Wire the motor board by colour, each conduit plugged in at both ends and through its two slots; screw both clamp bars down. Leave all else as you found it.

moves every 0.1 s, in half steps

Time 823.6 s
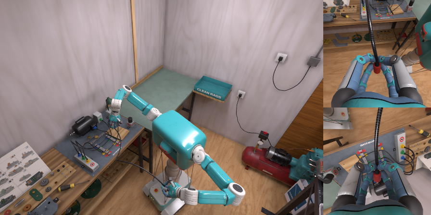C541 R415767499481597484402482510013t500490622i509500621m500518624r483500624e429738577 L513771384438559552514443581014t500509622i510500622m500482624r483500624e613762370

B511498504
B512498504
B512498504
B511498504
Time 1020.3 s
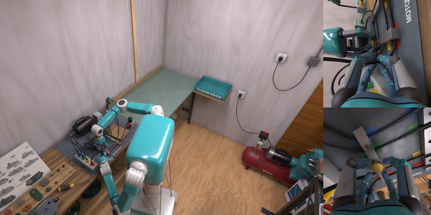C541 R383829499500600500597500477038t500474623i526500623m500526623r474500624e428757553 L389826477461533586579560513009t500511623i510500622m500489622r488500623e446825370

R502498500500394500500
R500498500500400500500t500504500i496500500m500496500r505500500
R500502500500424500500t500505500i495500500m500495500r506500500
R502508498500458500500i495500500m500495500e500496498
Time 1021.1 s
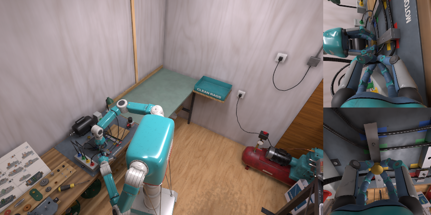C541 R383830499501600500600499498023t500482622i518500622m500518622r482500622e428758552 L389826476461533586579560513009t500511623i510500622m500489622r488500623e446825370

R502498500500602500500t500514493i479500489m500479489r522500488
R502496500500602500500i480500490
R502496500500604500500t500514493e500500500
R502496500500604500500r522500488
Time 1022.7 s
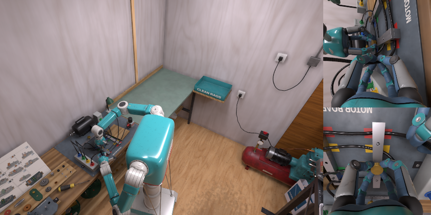C541 R383830499500600500403500476021t500482622i517500622m500517622r483500622e429763553 L389826477461533586579560513009t500511623i510500622m500489622r488500623e446826370

hold
hold
R502496500498500500500t500508497i488500495m500488495r513500494
R502496500498498500500t500499500i499500500m500499500r501500500
R502492498500486500500t500498500i501500500m500501500r499500500
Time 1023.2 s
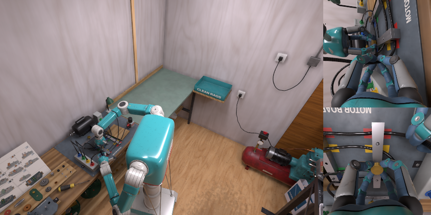C541 R383830499500600499403500477023t500482622i518500622m500518622r482500623e429763553 L389826477461533586579560513009t500511623i510500622m500489622r488500623e446826370

R504486499500468500500t500497500i502500500m500503500r497500500
R502488500500436500500t500497499i503500499m500503499r497500499e498484500
R502494500500408502500i504500499m500503499e495484497
R502498500500396502500t500498500i504500500m500503500r497500500
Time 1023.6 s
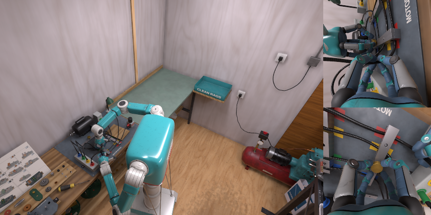C541 R383829498500600499417500445028t500479622i520500622m500521622r479500622e429760553 L389826477461533586579560513009t500511623i510500622m500489622r488500623e446825370

R502498502502394500500t500498501i504500501m500504501r496500501
R500496502502394500500t500497501i503500501
R502498500500392502500
R502498500500392502500
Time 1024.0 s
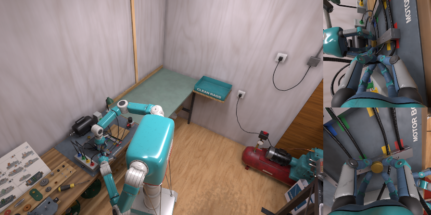C541 R383829499500600500482500402035t500476623i524500623m500524623r476500623e429760553 L389826476461533586579560513009t500511623i510500622m500489622r488500623e446825370

R502498500500394500500i501500500m500501500r499500500e497492496
R500496500500394500500
R500496500500394502500
R502498500500394502500
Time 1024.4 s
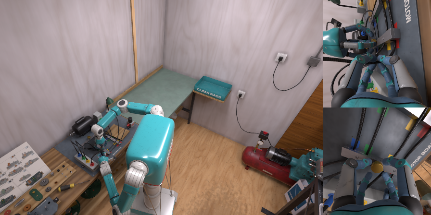C541 R383829499500600500567500426037t500475623i525500623m500525623r475500623e428759553 L389826476461533586579560513009t500511623i510500622m500489622r488500623e446825370

R502498500502394500500e497494495
R502498498502394500500
R500496498500392502500
R502496500500394500500
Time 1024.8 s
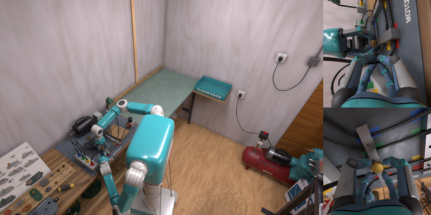C541 R383829498501600500599500487037t500475623i525500623m500525623r474500623e428758553 L389826476461533586579560513009t500511623i510500622m500489622r488500623e446825370

R502498502500398500500t500503500i497500500m500496500r504500500e500494502
R502504500500422500500t500509500i491500500r505500500
R500506500500452500500t500505500i496500500m500496500
R500504500500478500500t500504500i496500500m500496500r505500500
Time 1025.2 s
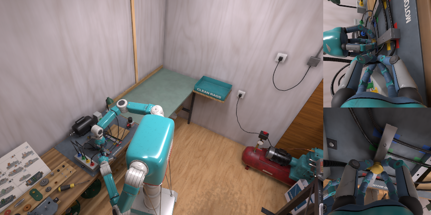C541 R383830499501600500585499553028t500481623i520500623m500522623r478500623e428758552 L389826476461533586579560513009t500511623i510500622m500489622r488500623e446825370

R502500500t500499500i496500500m500496500r505500500
Rm500496500r505500500
R502498500500500500500t500502499i498500499m500497499r504500498
Rt500507497i491500495m500491495r510500494
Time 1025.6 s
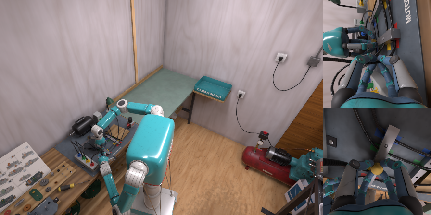C541 R383830499501600500583499555025t500481623i519500623m500519623r481500623e428758552 L389826477461533586579560513009t500511623i510500622m500489622r488500623e446825370

R502498500500506500500t500513494i483500491m500483491r518500490
R502498500500542500500t500518490i474500484m500474484r527500483
R502496500500582500500t500523486i468500477m500468478r533500477
R502496500500600500500t500523485i468500476m500468476r534500475e500500500
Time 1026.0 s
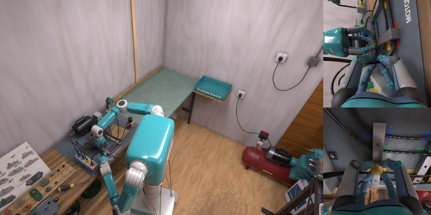C541 R383831499501600500599499517021t500483622i517500622m500517622r483500622e428759552 L389826477461533586579560513009t500511623i510500622m500489622r488500623e446825370

R502496500500602500500t500521487i470500479m500470479r531500478
R502496500500602500500m500471480r531500479
R502496500500604500500m500470480
R502496500500604500500e500502500
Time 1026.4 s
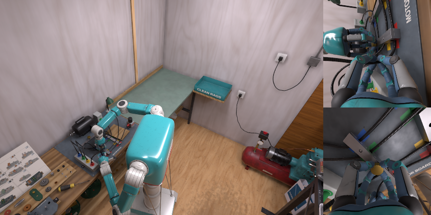C541 R383831499501600500587499451021t500483622i517500622m500517622r483500622e428760553 L389826477461533586579560513009t500511623i510500622m500489622r488500623e446825370

R502496500500602500500
R502496500500602500500
R502496500500602500500
R502496500500602500500e500502500
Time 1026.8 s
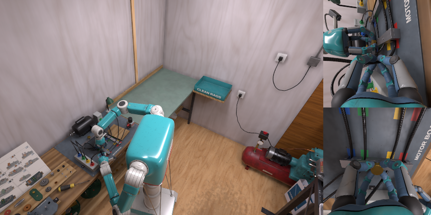C541 R384831499500600500519500402021t500483622i517500622m500517622r483500622e429761553 L389826477461533586579560513009t500511623i510500622m500489622r488500623e446825370

R502496500500604500500
R502494500500604500500
R502494500498602500500
R502496500498602500500e500500502
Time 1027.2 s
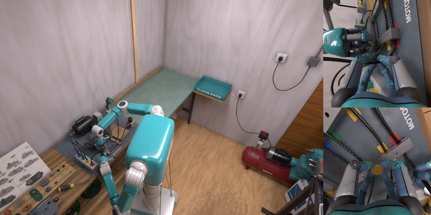C541 R384831499500600500453500412021t500483622i517500622m500517622r483500622e429762553 L389826476461533586579560513009t500511623i510500622m500489622r488500623e446825370

R502494498500602500500
R502494498500602498500
R502494498498596500500
R502494500500560500500
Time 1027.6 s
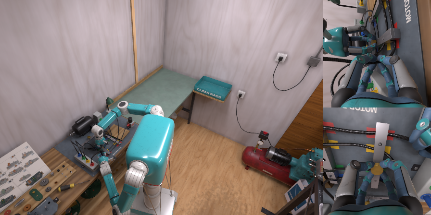C541 R384831498500600500405500468021t500483622i517500622m500517622r483500622e429763553 L389826477461533586579560513009t500511623i510500622m500489622r488500623e446825370

R502494500500520500500
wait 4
R502492498
hold
hold
Rt500511494i484500491m500484491r517500491
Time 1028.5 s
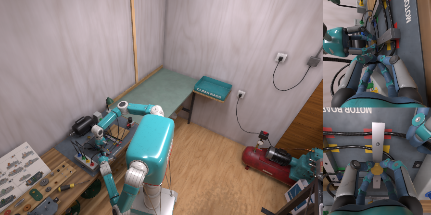C541 R384831498500600500403500477021t500483622i517500622m500517622r483500622e429763553 L389826477461533586579560513009t500511623i510500622m500489622r488500623e446825370

R502492500500498500500t500501500i499500500m500499500r501500500
R502488500500486500500t500498500i501500500m500501500r499500500
R502484500500468500500t500497500i502500500m500502500r498500500
R502486500500436502500t500497499i503500499m500503499r497500499
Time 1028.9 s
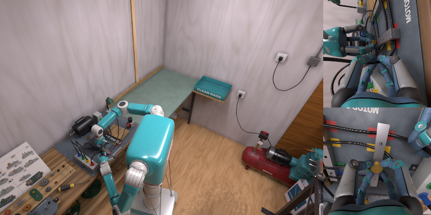C541 R383829498500600500406500465025t500480622i519500622m500519622r480500623e429762553 L389826477461533586579560513009t500511623i510500622m500489622r488500623e446825370

R502494500500408502500t500497500i503500500
R502498500500396500500i504500500m500504500r496500500e498490498
R502498500502394500500t500497501i504500501m500504501r496500501
R502498500502394500500t500497501i504500501
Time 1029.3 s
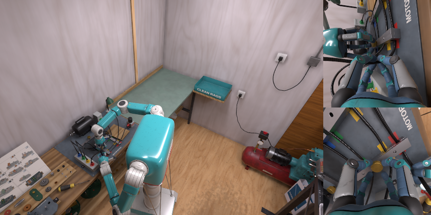C541 R383828498500600500454500411032t500477622i522500622m500523622r477500622e429760553 L389826477461533586579560513009t500511623i510500622m500489622r488500623e446825370

R502500500500394500500m500503501
R500498500500394500500e500494500
R502498500500394500500t500499500r499500500
R502496500500394502500i501500500
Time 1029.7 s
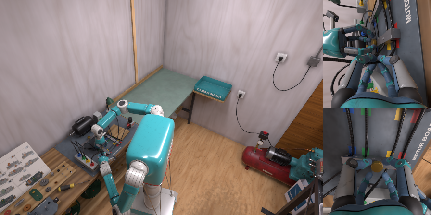C541 R383829498501600500533500406036t500475623i525500623m500525623r475500623e428760553 L389826477461533586579560513009t500511623i510500622m500489622r488500623e446825370

R502498500500394502500
R502498500500394500500e498488498
R502496500500394500500
R500496500500394502500
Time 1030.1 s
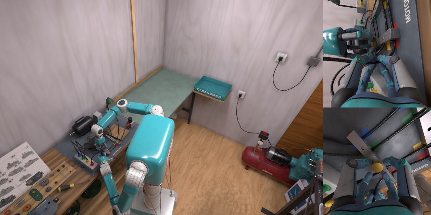C541 R383829498500600500595499468037t500475623i526500623m500525623r475500623e428758553 L389826476461533586579560513009t500511623i510500622m500489622r488500623e446826370

R502498500500394502500
R502498500502394500500
R502498500502398500500t500503500i496500500m500496500r504500500
R502502500500422500500t500509500i495500500r505500500e500498498
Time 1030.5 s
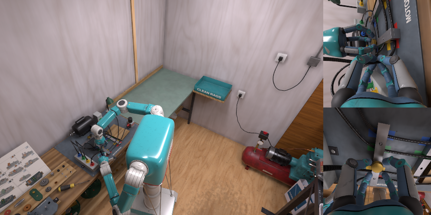C541 R383829498501600501593499535036t500475623i525500623m500525623r475500623e428758552 L389826476461533586579560513009t500511623i510500622m500489622r488500623e446826370

R502506500498452500500t500504500m500495500
R500504500500478502500t500504500i495500500m500495500r505500500
Rt500499500i495500500m500495500r505500500
R502498498500498500500i495500500m500495500
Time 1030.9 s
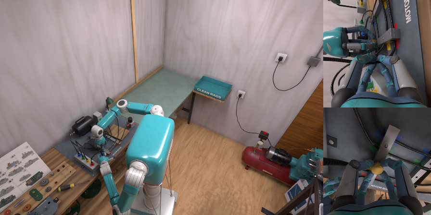C541 R383830499500600501583500555026t500480623i520500623m500520623r480500623e428758552 L389826477461533586579560513009t500511623i510500622m500489622r488500623e446825370

Rt500511495i484500492m500484492r516500492
Rt500522488i471500481m500471481r529500481
R502498500500508500500t500522487i469500478m500470478r531500478
R502496500500544500500t500519489i472500481m500473481r528500481
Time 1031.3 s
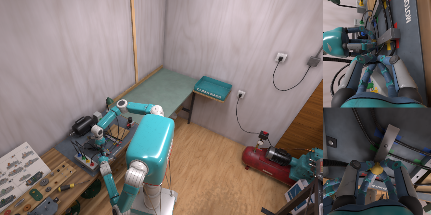C541 R383830499500600500587499550021t500483622i517500622m500517622r483500622e428758552 L389826477461533586579560513009t500511623i510500622m500489622r488500623e446825370

R502496500500582500500i473500483m500474483r527500483
R502496500500598500500e500502500
R502496500500602500500i473500482r527500482
R502496500500602500500
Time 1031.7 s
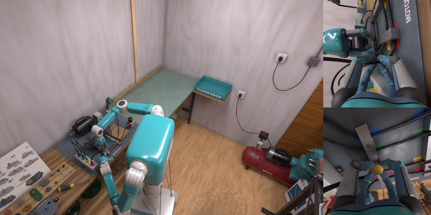C541 R383830499500600500598500479021t500483622i517500622m500517622r483500622e428759552 L389826476461533586579560513009t500511623i510500622m500489622r488500623e446825370

R502496500500602500500e500502500
R502496500500602500500
R502496500498604500500
R502496500498604500500
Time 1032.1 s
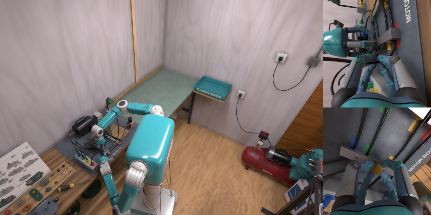C541 R383830499500600500554500416021t500483622i517500622m500517622r483500622e429760553 L389826477461533586579560513009t500511623i510500622m500489622r488500623e446825370

R502494500500602498500e500500500
R502496500500602498500
R502496500500604500500
R502494500500602500500
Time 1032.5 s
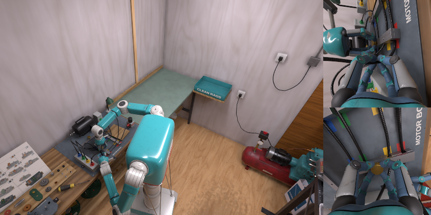C541 R383830499500600500480500402021t500483622i517500622m500517622r483500622e429761553 L389826477461533586579560513009t500511623i510500622m500489622r488500623e446825370

R502494500500602500500
R502494498500602500500e502502502
R502494498498602500500
R502494498498604500500
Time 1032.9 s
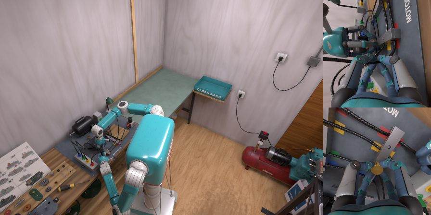C541 R383830499500600500417500444021t500483622i517500622m500517622r483500622e429763553 L389826477461533586579560513009t500511623i510500622m500489622r488500623e446825370

R502494498500596500500t500520488i472501481m500472481r529501481
R502494498500558500500t500519489i473501482m500473482r528501482e500498500
R502494498500520500500i473501483m500474483r527501482
Rt500521487i470501479m500470479r530501479
